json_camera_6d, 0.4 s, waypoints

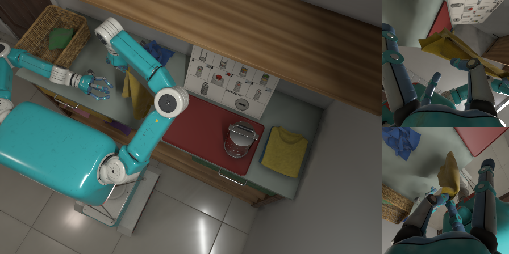R -251 -225 1094, 1 34 94, -41 86 -30, 0, tips 0 1 122, 83 0 119, 0 7 128, -76 0 122. L -364 -158 1268, 93 30 22, 30 -95 4, 30, tips 0 22 123, 96 0 108, 0 -22 123, -90 0 114. Base. Camera 1330, 0 -34 -94
{"right": {"position": [-0.251, -0.225, 1.094], "rotation": [0.910, 0.385, -0.150, -0.413, 0.858, -0.304], "gripper": 0.000, "thumb": [0.000, 0.001, 0.122], "index": [0.083, 0.000, 0.119], "middle": [0.000, 0.007, 0.128], "ring": [-0.076, 0.000, 0.122]}, "left": {"position": [-0.364, -0.158, 1.268], "rotation": [-0.216, -0.030, 0.976, 0.304, -0.952, 0.038], "gripper": 0.030, "thumb": [0.000, 0.022, 0.123], "index": [0.096, 0.000, 0.108], "middle": [0.000, -0.022, 0.123], "ring": [-0.090, 0.000, 0.114]}, "base": [0.000, 0.000, 0.000]}

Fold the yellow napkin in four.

{"right": {"position": [-0.251, -0.225, 1.094], "rotation": [0.911, 0.384, -0.150, -0.412, 0.859, -0.304], "gripper": 0.000, "thumb": [0.000, 0.025, 0.100], "index": [0.085, 0.000, 0.117], "middle": [0.000, -0.041, 0.085], "ring": [-0.076, 0.000, 0.122]}, "left": {"position": [-0.344, -0.148, 1.273], "rotation": [-0.216, -0.030, 0.976, 0.303, -0.952, 0.038], "gripper": 0.030, "thumb": [0.000, 0.022, 0.123], "index": [0.096, 0.000, 0.109], "middle": [0.000, -0.022, 0.123], "ring": [-0.093, 0.000, 0.111]}, "base": [0.000, 0.000, 0.000]}
